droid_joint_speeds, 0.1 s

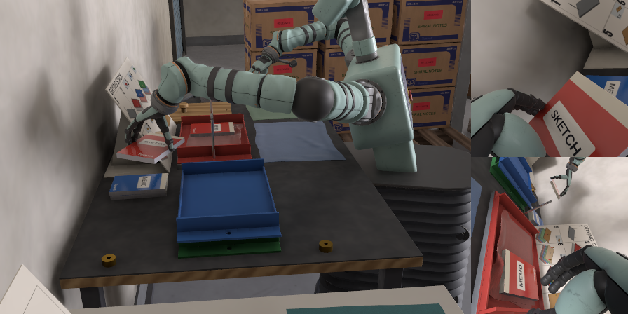R joints 87 98 -62 131 111 -34 -12, 489 -174 971, 40 15 -90, 29 92 28, 30, tips 12 18 104, 18 61 105, 3 61 105. L joints 106 105 -85 89 124 -67 20, 562 489 1000, 1 1 -100, -99 10 -1, 81, tips 13 14 102, 18 -94 102, 3 -94 104. Torso joints 139. Base. Camera 39 1508 1444, 27 -88 -39, -96 -28 -3

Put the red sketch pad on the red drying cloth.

[0.00, 0.00, 0.00, 0.00, 0.00, 0.00, 0.00, 0.63, 0.000, 0.000, 0.000, 0.000, 0.000, 0.000, 0.000, 0.000, 0.000, 0.01, 0.02, 0.13, 0.26, 0.29, -0.06, -0.35, 0.00, 0.000, 0.000, 0.000, 0.000, 0.000, 0.000, 0.000, 0.000, 0.000, 0.000, 0.000, 0.000, 0.00]
